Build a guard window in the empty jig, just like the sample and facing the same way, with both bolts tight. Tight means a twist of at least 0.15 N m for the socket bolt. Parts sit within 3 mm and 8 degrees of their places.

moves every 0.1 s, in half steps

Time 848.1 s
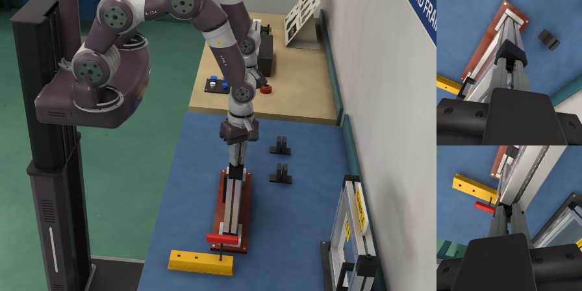C533 R529724568500600500592500539010e490608572 L539723642501600500598499522011e499609654

R498500501500614500500 L498500501500614500500
R498500501500614500500 L498500501500612500500
R497500500500614500500 L498500501500612500500
R496500501500612500500 L498500501500614500500
R496500501500612500500 L498500501500614500500
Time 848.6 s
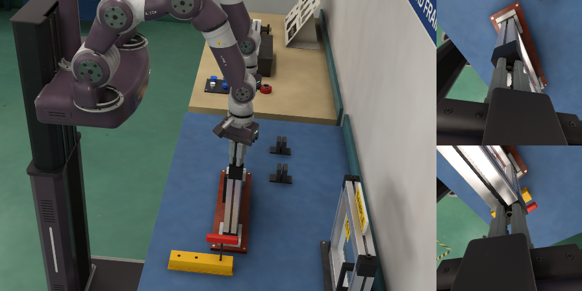C533 R529724568500600500580500440010e490608572 L539723642501600499568499426011e499609654

R498500501500612500500 L498500501500612500500
R498500501500614500500 L498500501500612500500
R498500501500612500500 L498500501502614499500
R498500501500612500500 L498500501502614499500
R497500503500612500500 L498500501500612500500
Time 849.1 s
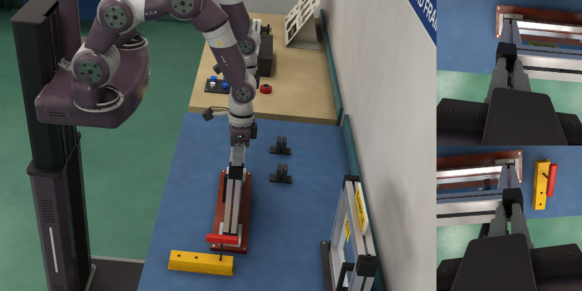C533 R529724568499600500499500400010e491608572 L539723642501600500480500402011e499609654

R497500503500614500500 L498500501500612500500
R497500503500614500500 L498500501500614500500
R498498501500500500500 L498498501500500500500
hold
hold
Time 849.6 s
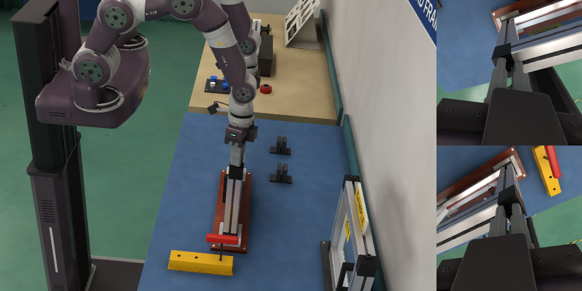C533 R529724568499600500459499409010e491608572 L539723642501600500443500418011e499609654

hold
hold
R497498503500506500500
R497498503500542500500
R497498503500578500500
R497498503500596500500
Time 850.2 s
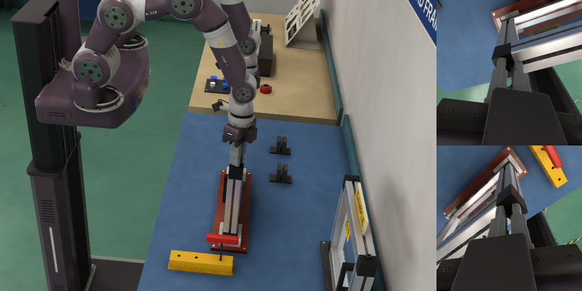C533 R529724568499600500434499424010e491608572 L539723642501600500443500418011e499609654

R497498503499602498500
R497498503499602498500
R497498503500598500500
R498498501500464500500
hold
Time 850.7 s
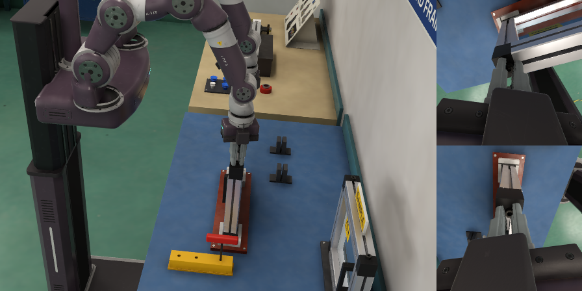C533 R529724568499600499405499469011e491608572 L539723642501600500443500418011e499609654

hold
hold
hold
R498498501500544500500 L497498503500546500500
R498498501500590500500 L497498503500592500500
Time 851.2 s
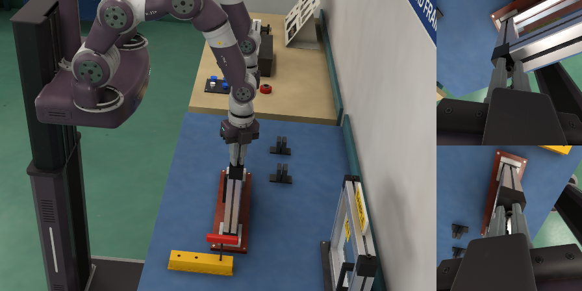C533 R529724568499600499403499474011e491608572 L539723642500600499427500432012e499609654

R498498501500612500500 L498498501500612500500
R498498501500606497500 L498498501500604500500
R497498500500568497500 L497498500499566498500
L497498500499526498500
R497498500500504500500
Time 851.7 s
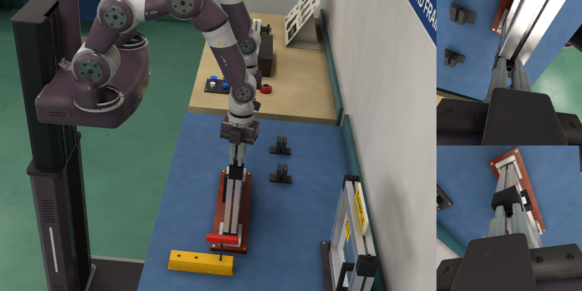C533 R529724568499600500406500534012e490608572 L539723642501600499401500486011e499609654

hold
hold
hold
hold
L496498498
hold
hold
L497498500
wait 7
R497498500500500500518 L497498500500500500519
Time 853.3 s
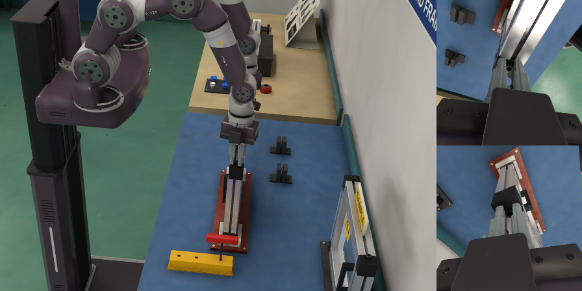C533 R529724568499600500406500534012e490608572 L539723642501600499401501486011e499609654

hold
hold
R497498500
R497492500 L498494501
R498472501 L498472501
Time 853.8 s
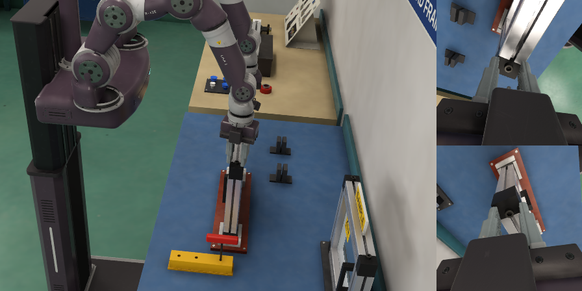C533 R529723567499600500406499534030e490607572 L539722642500600499401500486030e499609654

R498446501500500500540 L497446500500500500540
R496418501500500500540 L496420501500500500540
R496402501500500500540 L496402501500500500540
R497400503498500501524 L497398500500500500524
R497412503 L498410501
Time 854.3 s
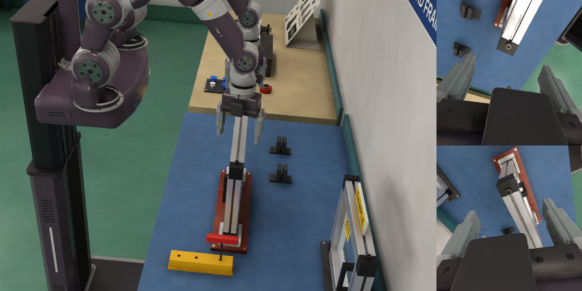C533 R529700568500600499406500534094e480596573 L538699642501600499401501486094e489597657

R498446501 L498448501
L500482500501500502500
hold
L500500500
hold
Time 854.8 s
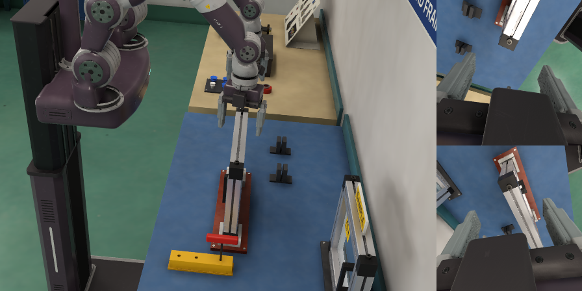C533 R529696568499600499406499534094e477593573 L539695642501600500401500486094e487594658

hold
hold
R497498503 L497498503
hold
R498498501
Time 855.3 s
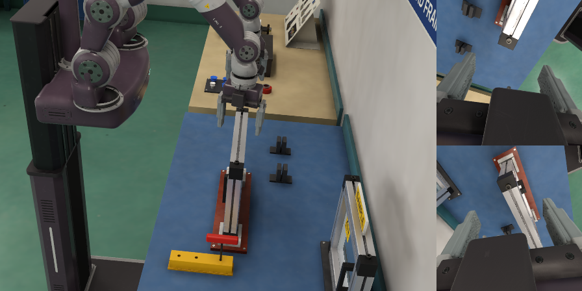C533 R529696568499600499406499534094e477593573 L539695642501600500401501486094e487594658

hold
hold
hold
hold
hold
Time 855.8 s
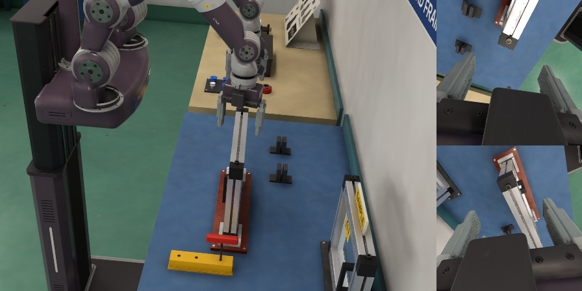C533 R529696568499600499406499534094e477593573 L539695642501600500401501486094e487594658

hold
hold
hold
hold
hold
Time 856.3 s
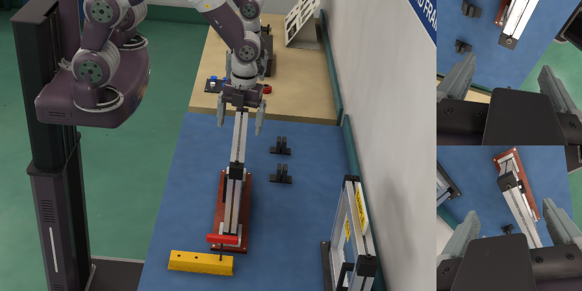C533 R529696568499600499406499534094e477593573 L539695642501600500401501486094e487594658

done
